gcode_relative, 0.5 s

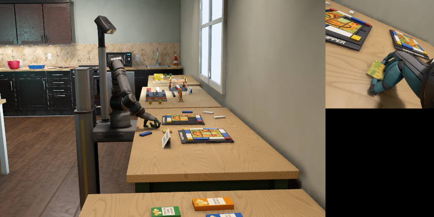R 268 -253 2, 14 35 -93, 93 -36 0, 29, tips 13 10 91, 13 68 92, 5 36 62. Base. Camera 259 -2117 476, 4 98 -19, 100 -4 -1

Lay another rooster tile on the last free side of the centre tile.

G91 G1 X3.9 Y-2.2 Z10.5 A-0.2 B0.2 C-0.7 S13.6
M100 (thumb) -0.8 -1.6 -0.4
M100 (index) 0.2 1.6 -0.9
M100 (middle) 0.0 0.1 -4.8
